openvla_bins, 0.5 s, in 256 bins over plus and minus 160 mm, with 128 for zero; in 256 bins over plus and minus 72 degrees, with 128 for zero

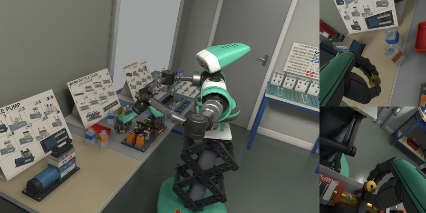R -20 116 1627, -17 89 41, 85 35 -40, 22, tips 15 30 124, 24 67 125, 6 67 125, -10 40 66, -21 39 59. L -200 132 1423, -16 90 41, 92 -2 40, 18, tips 14 -30 124, 23 -63 125, 6 -63 125, -10 -43 56, -22 -42 51. Base. Camera 882, 17 -89 -42

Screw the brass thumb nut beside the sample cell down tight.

129 128 128 112 211 167 4 131 148 118 126 116 124 127 118 123 128 128 124 129 129 125 128 128 128 128 128 128 8 128 128 128 128 128 128 128 128 128 128 128 128 128 128 128 128 128 128
